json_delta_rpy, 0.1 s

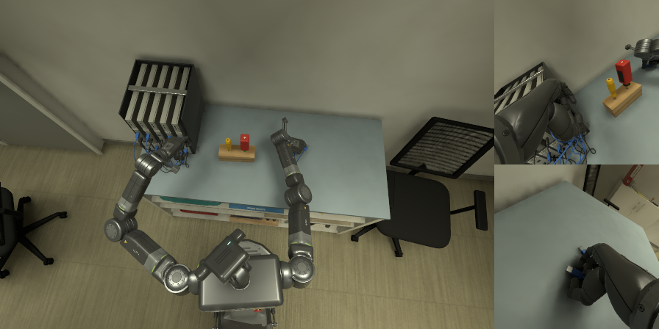R 697 -337 -1, 20 -4 -98, -19 -98 0, 12, tips 17 28 107, 17 66 108, 6 44 74, -10 40 66, -22 39 60. L 580 209 282, 18 -31 -93, -89 37 -29, 12, tips 17 -28 106, 17 -66 108, 7 -44 74, -10 -40 66, -21 -39 59. Base. Camera 90 -21 1354, 35 -3 -93, -6 -100 1

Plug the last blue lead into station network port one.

{"right": {"position": {"x": 0.3, "y": 0.1, "z": -1.1}, "grip": 0.06, "thumb": {"thumb_x": 0.0, "thumb_y": 2.6, "thumb_z": -0.1}, "index": {"index_x": 0.2, "index_y": -2.5, "index_z": 0.0}}, "left": {"grip": 0.19, "thumb": {"thumb_x": 0.0, "thumb_y": 2.5, "thumb_z": 0.0}, "index": {"index_x": 0.2, "index_y": -2.0, "index_z": 0.0}}}
